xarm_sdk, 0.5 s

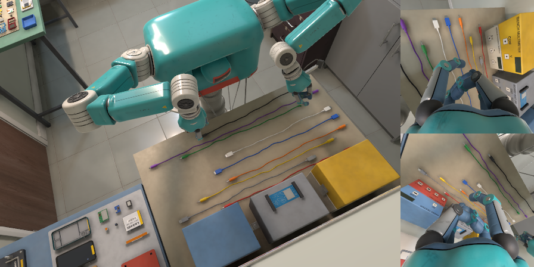R 384 -168 287, 1 -1 -100, -3 100 -1, 0, tips 0 23 80, 14 0 123, 0 -5 96, -14 0 123. L 383 256 190, 46 36 -82, 65 50 58, 0, tips 0 -24 80, 14 0 123, 0 4 97, -13 0 123. Base. Camera 774 -205 1021, -46 6 -89, 36 92 -13
right.set_servo_cartesian([384.0, -168.1, 286.7, -179.2, 0.4, -178.2])
right.set_gripper_position(0)
right.move_thumb(0.0, 23.4, 80.2)
right.move_index(13.6, 0.0, 123.4)
right.move_middle(0.0, -5.0, 96.2)
right.move_ring(-13.6, 0.0, 123.4)
left.set_servo_cartesian([382.9, 256.1, 189.5, 144.7, -0.2, 127.7])
left.set_gripper_position(0)
left.move_thumb(0.0, -23.7, 80.3)
left.move_index(13.7, 0.0, 123.1)
left.move_middle(0.0, 4.2, 96.6)
left.move_ring(-13.4, 0.0, 123.0)
base.move(0.0, 0.0, 0.0)

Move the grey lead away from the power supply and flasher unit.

right.set_servo_cartesian([391.2, -187.8, 257.6, -169.2, 3.9, -162.0])
right.move_thumb(0.0, 23.3, 84.9)
right.move_index(14.2, 0.0, 123.5)
right.move_middle(0.0, -12.0, 85.2)
right.move_ring(-14.2, 0.0, 123.5)
left.set_servo_cartesian([383.0, 256.0, 189.5, 144.7, -0.2, 127.7])
left.move_thumb(0.0, -23.1, 85.1)
left.move_index(13.9, 0.0, 123.4)
left.move_middle(0.0, 11.2, 85.7)
left.move_ring(-13.5, 0.0, 123.4)
